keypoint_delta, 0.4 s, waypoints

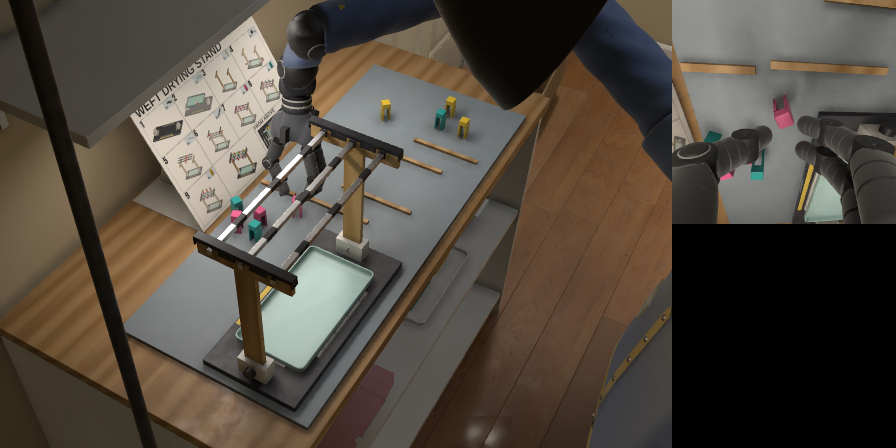R -83 1230 1311, -5 96 -29, 86 -11 -49, 25, tips 0 -24 176, 15 23 178, -15 24 178. Base. Camera 1318, 0 71 70, 100 0 0

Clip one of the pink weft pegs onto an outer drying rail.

R502528501503499496497500502t500500500i500500500m500500500 B500500500
